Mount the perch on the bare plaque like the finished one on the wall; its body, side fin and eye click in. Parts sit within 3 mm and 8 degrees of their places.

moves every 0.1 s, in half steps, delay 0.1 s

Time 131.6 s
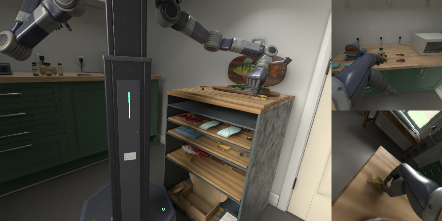C515 R619528454500600500427500432000t515537624i516558625m506544569r490540561l479540555e565461492 L350449502523576560580521444096t515512623i521394624m504394625r487393622l472396602e342485423

R498496499
R498478499m500500497r500501497l500501498
R501458498500498500500
R502436501500492500500
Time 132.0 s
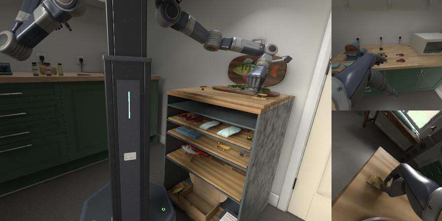C515 R619525454500600500427500432000t515537624i516558625m506544566r490540558l479540553e565461492 L350449502522576560580521444096t515512623i521394624m504394625r487393622l472396602e342485423

R504422508500482500500m500501497r499501499l500501498e490470539
R509430518500462500500e479476553
R514448526500444500500e467492560
R518472531500434500500r500502499e458508559
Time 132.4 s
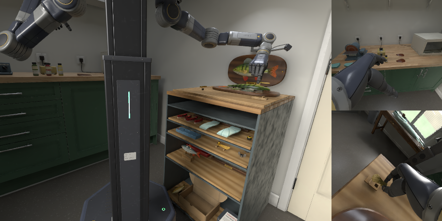C515 R620510457500600501443500418000t515537624i516558625m506545563r490541557l478541551e562456501 L350449502522576560580521444096t515512623i521394624m504394625r487393622l472396602e342485423

R518490534500430500500e453518555
R520500535500428500500e449522550
R521500533500426500500e451520544
R519498532500426500500e452516540
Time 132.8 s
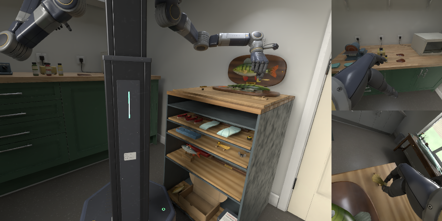C515 R625508465499600501493501400000t515537624i516558625m506545562r490543556l478541551e552458513 L350450502522576560580521444096t515512623i521394624m504394625r487393622l472396602e342485423

R519500532500428500500e455510535
R518500534500428500500e461506529
R518500534500428500500e466502525
R519498532501426498500e474496521
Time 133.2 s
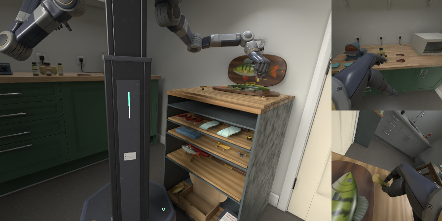C515 R629508473499600500546501411000t515537624i516558625m506545562r490543556l478541551e543461520 L350450502523576560580521444096t515512623i521394624m504394625r487393622l472396602e342485423

R521498533501426498500e482490517
R521498533500428500500e492484512
R519500532500428500500e501482506
R519500532500426500500e510480499
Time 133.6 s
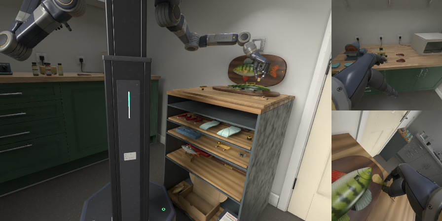C515 R634508481499600500586501449000t515537624i516558625m506545562r490543556l478541551e540459523 L350450502522576560580521444096t515512623i521394624m504394625r487393622l472396602e342485423

R519498532500426500500e520482492
R519498532500426500500e527484485
R520500535501426498500
R520498535501426498500
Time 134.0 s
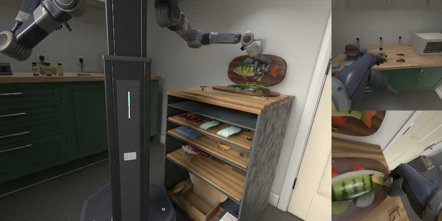C515 R638508489499600500600501502000t515537624i516558625m506545562r490543556l478541551e544455522 L350449502523576560580521444096t515512623i521394624m504394625r487393622l472396602e342485423

R519500532500428500500
R519500529500432500500e544490460
R515502527501438498500e542490459
R511508519501454498500e530496467
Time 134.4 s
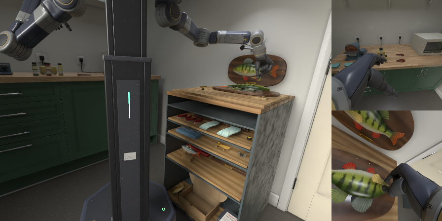C515 R643508496499600499585501552000t515537624i516558625m506545562r490543556l478541551e553453514 L350450502523576560580521444096t515512623i521394624m504394625r487393622l472396602e342485423

R505512511500472500500
R501508506502486501500
R500504500
R499500497501498498500
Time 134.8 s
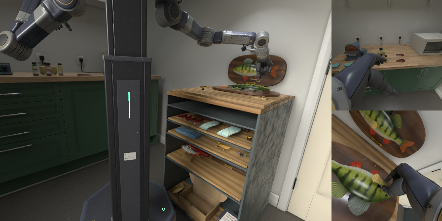C515 R644510499499600500574501568000t515537624i516558625m506545562r490543556l478541551e558453509 L350450502523576560580521444096t515512623i521394624m504394625r487393622l472396602e342485423

hold
hold
hold
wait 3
R498504499500500493500
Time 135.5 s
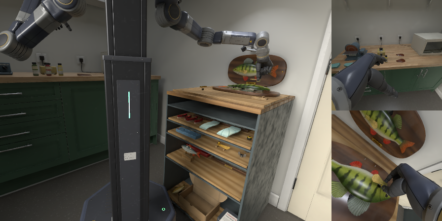C515 R644510499500600500573500568000t515537624i516558625m506545562r490543556l478541551e558453508 L350450502523576560580521444096t515512623i521394624m504394625r487393622l472396602e342485423

R496508499500500486500
R493512500500502483500
R493510500499502480500
R494510501499500480500
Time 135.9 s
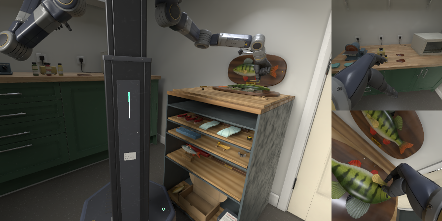C515 R644513499511599499573492567000t515537624i516558625m506545562r490543556l478541551e554456512 L350450502522576560580521444096t515512623i521394624m504394625r487393622l472396602e342485423

R496510499500500483500
R498508496499502490500
R498506496
R499506497
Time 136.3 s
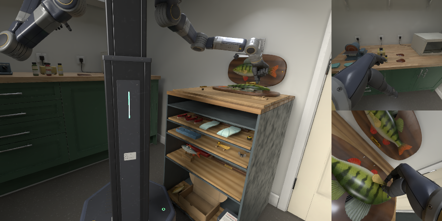C515 R643515499521598499573485567000t515537624i516558625m506545562r490543556l478541551e550460515 L350450502523576560580521444096t515512623i521394624m504394625r487393622l472396602e342485423

R498504499
R494502498
R491500499e499494504
R492500497499500504500
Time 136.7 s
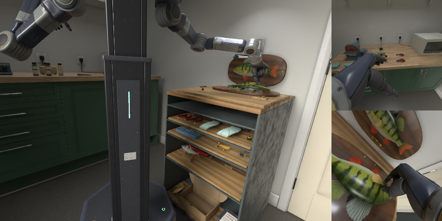C515 R643516499521598499573485567000t515537624i516558625m506545562r490543556l478541551e549460515 L350450502522576560580521444096t515512623i521394624m504394625r487393622l472396602e342485423

R494500498499500509500
R499500497501500513500
R502502497502498518500
R505502496501498520500
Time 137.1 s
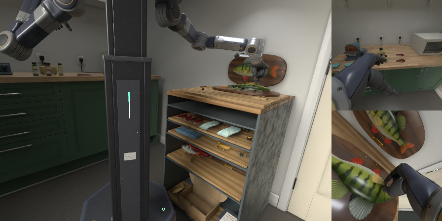C515 R642516500514599499574491567000t515537624i516559625m506545562r490543556l478541551e550458515 L350450503523576560580521444096t515512623i521394624m504394625r487393622l472396602e342485423

R505502496500500517500
R505502496
R504502498501500503500
R502502497
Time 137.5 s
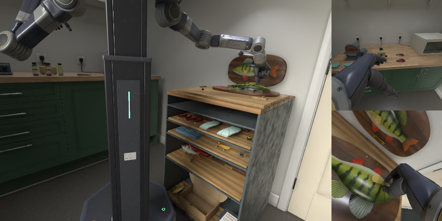C515 R643517499504600499574498567000t515537624i516559625m506545562r490543556l478541551e555457510 L350449502523576560580521444096t515512623i521394624m504394625r487393622l472396602e342485423

R501502498
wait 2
Rt500507498i501493498
Rt500501500i500500501
Rt500498500i500502500
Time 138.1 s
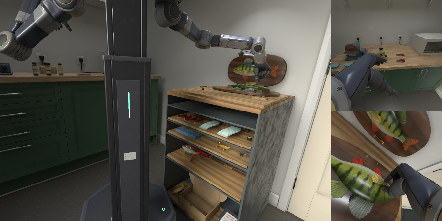C515 R643517499504600499574498567000t515537624i516559625m506545562r490543556l478541551e556457510 L350450502523576560580521444096t515512623i521394624m504394625r487393622l472396602e342485423

Rt500497500i500502500
Rt500496500i499503499
Rt500496500i499503499
R501502496t500495500
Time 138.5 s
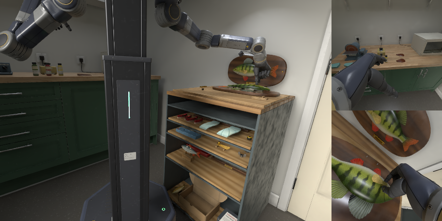C515 R643517500504600499574498567003t515535624i516561626m506545562r490543556l478541551e556457510 L350450502523576560580521444096t515512623i521394624m504394625r487393622l472396602e342485423

Ri500501500
R499496497t500495501
R499482497t500495501
R499470497m500500502r500499501l500499501
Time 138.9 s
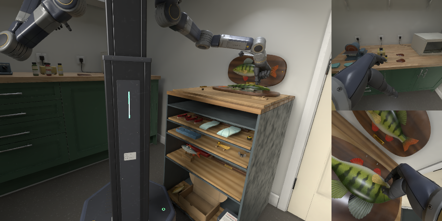C515 R644517499504600499574498567008t515532624i515564625m506545562r490543556l478541551e556457510 L350450502523576560580521444096t515512623i521394624m504394625r487393622l472396602e342485423

R499468497t500499500r500499502
R498476499t500501500m500499507r500498506l500499504
Rm500497506r500499504
R499496497m500499507r500498504l501499506
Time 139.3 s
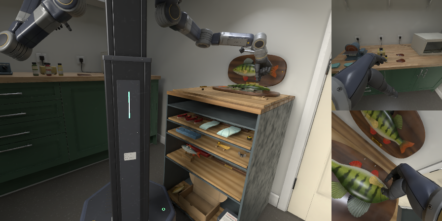C515 R644511499504600499574498567010t515529624i515564625m507545565r490542558l478540552e556455511 L350450502523576560580521444096t515512623i521394624m504394625r487393622l472396602e342485423

Rm500501504r500498503
Rm500501504r500499503l501499504
Rt500499501i500502501
Rt500490502i499512502r500500501
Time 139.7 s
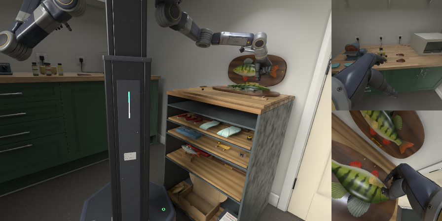C515 R644511499504600499574498567009t515530624i515564625m507544572r490539563l479539558e556455510 L350449502523576560580521444096t515512623i521394624m504394625r487393622l472396602e342485423

Rt500475502i499527502r500500501
Rt500465499i500535498r500500501
Rt500467497i501530496m500500501r500501501
Ri501516496r500501501
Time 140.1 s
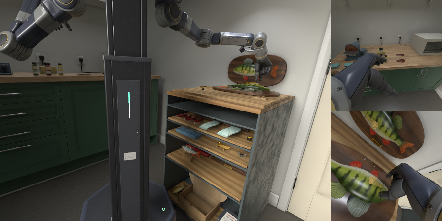C515 R644511499504600499574498567043t515508627i514590628m507544573r490539565l479539559e556455510 L350450502523576560580521444096t515512623i521394624m504394625r487393622l472396602e342485423

hold
Rr500500501
hold
R494498501500498500500t500512501i500492501
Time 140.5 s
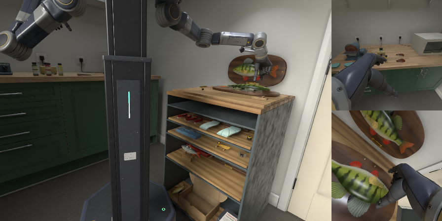C515 R644511499504600499574498567071t515488623i515605624m507544574r490540566l479539559e556455510 L350450502523576560580521444096t515512623i521394624m504394625r487393622l472396602e342485423

R486500510500492500500t500516500i500489501e494496508
R474500521500482500500t500515498i500488501e491494513
R459500533502472501500t500511493i500487492e486496517
R445502543502464501500t501512486i500486486
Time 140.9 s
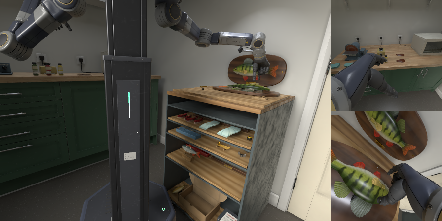C515 R641511502504600499569498572051t515503623i515594625m507544574r490540566l479539559e554454512 L350449502522576560580521444096t515512623i521394624m504394625r487393622l472396602e342485423

R437504551499458502500t501510485i501487483
R434504555499454502500t501511489i501490489
R433504556501452503500t501512495i502490496
R433504554501452503500t500505500i500499500e473502523
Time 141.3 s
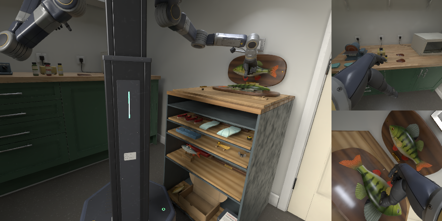C515 R628512513503600500544498590029t517516608i516577609m507544574r490540566l479539559e549455517 L350450502522576560580521444096t515512623i521394624m504394625r487393622l472396602e342485423

R433504554501454503500t501515495i502486494m500500498r500501498l500500499e470502523
R432502555501454503500t500500499i500496499m499500500r499500500l500500501e468506522
R432504555499454502500i500497500r500500501e467508521
R433504556500454500500t500496501i500501502m500500501r500500501l500500501e467506521
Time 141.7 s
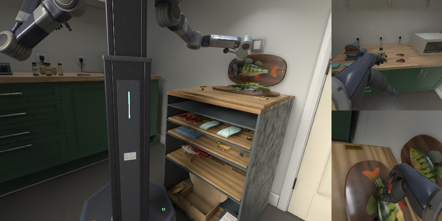C515 R613513526502600501509499600011t517529605i518565605m506544573r490541565l479539559e542457522 L350449502522576560580521444096t515512623i521394624m504394625r487393622l472396602e342485423

R433504556502452501500t501512496i502488495m500500498r500500498l500500498
R432504555501452503500t500501501i500501501m500500501r500500499l500500499
R432504555499454502500t500499501m500500501
R433504556499456502500r500500501l500500501
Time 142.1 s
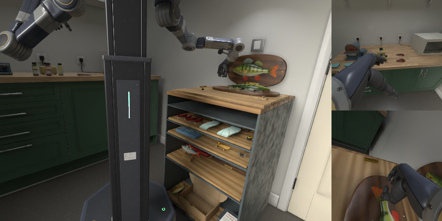C515 R598514539501600501474499596006t518531604i518561605m506544573r490540565l478539559e535459526 L350450502523576560580521444096t515512623i521394624m504394625r487393622l472396602e342485423

R434506555499456502500e468502515
R439512551500458500500e472502513
R445520545500462500500e476510508
R457532536500470500500e483514503
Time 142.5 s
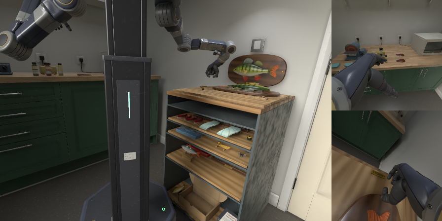C515 R583516551500600500443500582015t517526606i517569608m506544575r490540566l478539559e527460530 L350450502523576560580521444096t515512623i521394624m504394625r487393622l472396602e342485423

R469542525500480500500
R482540512502488501500
R492530504502494501500
R500520500
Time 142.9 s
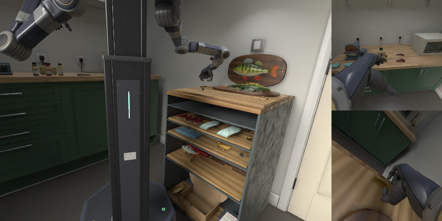C515 R576524557500600500430500571015t517526606i517569608m506544575r490540566l478539559e525464529 L350450502523576560580521444096t515512623i521394624m504394625r487393622l472396602e342485423

R501510498
hold
hold
hold
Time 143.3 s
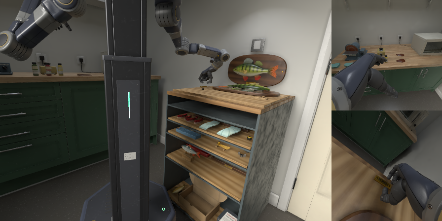C515 R576527557500600500429500571015t517526606i517569608m506544575r490540566l478539559e525465529 L350450502523576560580521444096t515512623i521394624m504394625r487393622l472396602e342485423

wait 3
R495508504500502500500
R490520508500504500500
R490528508500504500500
R493530507
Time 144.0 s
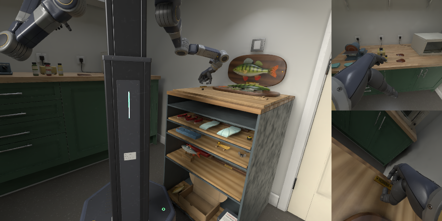C515 R575530558500600500430500572015t517526606i517569608m506544575r490540566l478539559e524466529 L350450502523576560580521444096t515512623i521394624m504394625r487393622l472396602e342485423

R495524504500502500500
R498514499
R499504497
hold
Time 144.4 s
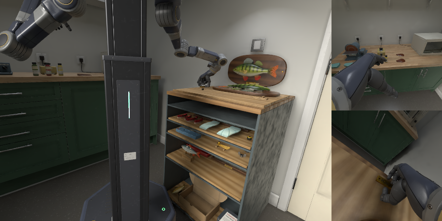C515 R574535560500600500432500573015t517526606i517568608m506544575r490540566l478539559e524468528 L350450502523576560580521444096t515512623i521394624m504394625r487393622l472396602e342485423

Rt500504500i500496500
Rt500505500i500495500
hold
R501500498i500495500
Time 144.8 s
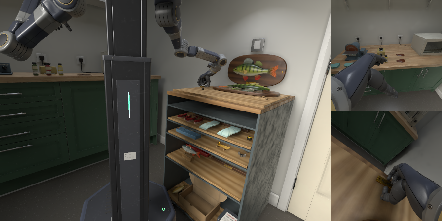C515 R574535559500600500432500573010t517529606i517565608m506544575r490540566l478539559e524468528 L350450502523576560580521444096t515512623i521394624m504394625r487393622l472396602e342485423

Ri500495500
Rt500501500
Rt500502500i500500501
Rt500500499i500499499m500500499
Rt501502498i501497498m500500497r500500498l501500498
Rt501504497i501494497r500500497
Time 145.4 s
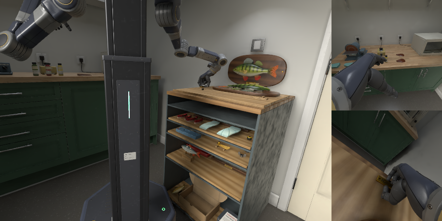C515 R574535559500600500432500573007t517531607i518562608m506544574r490540566l478539559e524468528 L350450502523576560580521444096t515512623i521394624m504394625r487393622l472396602e342485423

Rm500500497l501501497
Rt500505498i501494498m500500497r500500497
Rm500500497r500500497l501501498
Rm500500497l500500498
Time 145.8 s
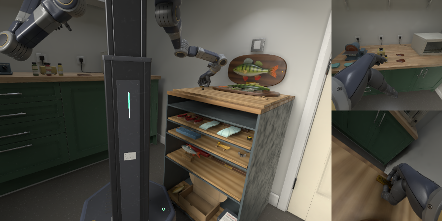C515 R574535559500600500432500573005t518532606i518561607m506544571r490540563l479540557e524469528 L350450502523576560580521444096t515512623i521394624m504394625r487393622l472396602e342485423

Rm500500497r500500497l500500498
hold
Rm500500497r500501497l500501498
hold
R501502498i501493497m500500497r500501498l500501498
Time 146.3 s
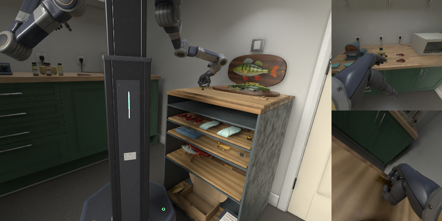C515 R574535559500600500432500573005t518532606i518561607m506544566r490541558l479540553e524468528 L350450502523576560580521444096t515512623i521394624m504394625r487393622l472396602e342485423

hold
hold
R501480498m500501499r500501499l500501499
R502458497
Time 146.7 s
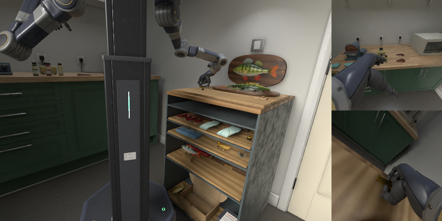C515 R574535559500600500432500573005t518532606i518561608m506544563r490541557l478541552e524468528 L350450502523576560580521444096t515512623i521394624m504394625r487393622l472396602e342485423

R512436493500508500500e500468514
R527424485500518500500r499501499e510460514
R557432473500534500500e524464504
R582452461500550500500e538472494
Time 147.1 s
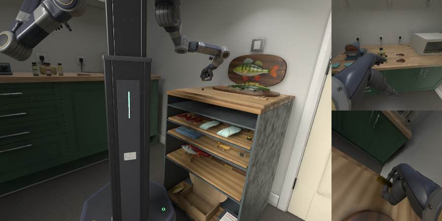C515 R579521558500600500439500579006t518532606i518561608m506545563r490542556l478542551e524463530 L350450502523576560580521444096t515512623i521394624m504394625r487393622l472396602e342485423

R601474454500562500500e548480486
R611490449500568500500e551488479
R612498448500572500500e553490475
R612500448500572500500e547490474
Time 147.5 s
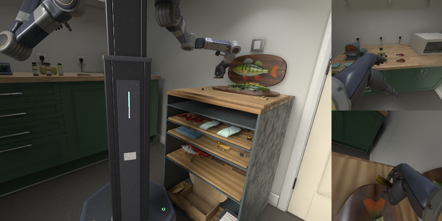C515 R601516548499600500483500598006t518532606i518561608m506545563r490542556l478542551e534458527 L350449502523576560580521444096t515512623i521394624m504394625r487393622l472396602e342485423

R612500448500570500500e543492471
R612498448499570497500e544496470
R611500449499570497500e540496469
R608504450499570497500e542498466
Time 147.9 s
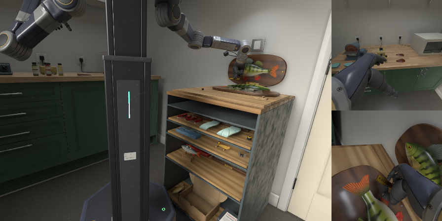C515 R626516537499600500536501593006t518532606i518561608m506545563r490542556l478542551e545456521 L350449502523576560580521444096t515512623i521394624m504394625r487393622l472396602e342485423

R597518457501562498500e536508461
R578532466501550498500e532514459
R546540478499530497500e522516471
R518536491499512497500
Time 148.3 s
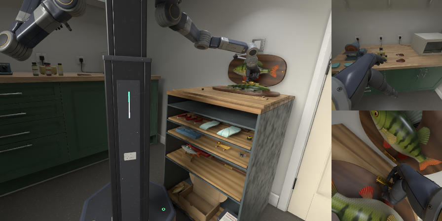C515 R646522528499600500571501571006t518532606i518561608m506545563r490542556l478542551e554457512 L350449502523576560580521444096t515512623i521394624m504394625r487393622l472396602e342485423

R504524498
R501510498500502500500
R498502499
hold
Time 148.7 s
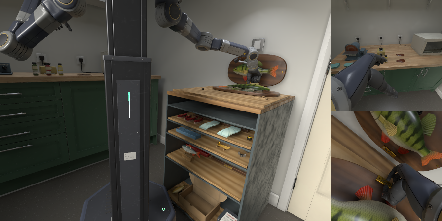C515 R647526528499600500573501568006t518532606i518561608m506545563r490542556l478542551e556459509 L350450503523576560580521444096t515512623i521394624m504394625r487393622l472396602e342485423

hold
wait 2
Rt499504498r500501500
hold
hold
